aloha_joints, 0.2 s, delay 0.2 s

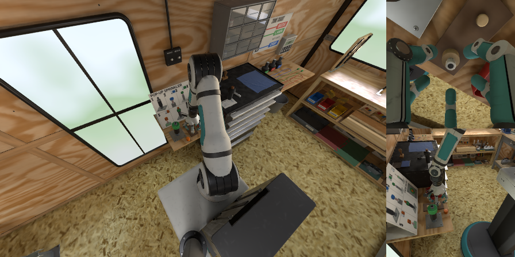R joints 23 44 111 0 25 86, 505 -186 70, 0 0 -100, -33 -95 0, 65, tips 0 -41 146, 39 -13 147, 24 33 147, -24 33 147, -39 -12 147. Torso joints 776. Camera 3 145 912, 48 -32 -82, -55 -83 0
[0.399, 0.766, 1.932, 0.007, 0.444, 1.497, 0.41, 0.000, -0.041, 0.146, 0.039, -0.013, 0.147, 0.024, 0.033, 0.147, -0.024, 0.033, 0.147, -0.039, -0.012, 0.147, 0.776]

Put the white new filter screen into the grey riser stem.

[0.399, 0.786, 1.924, 0.007, 0.433, 1.498, 0.32, 0.000, -0.035, 0.146, 0.031, -0.010, 0.147, 0.019, 0.026, 0.147, -0.019, 0.026, 0.147, -0.031, -0.010, 0.147, 0.776]
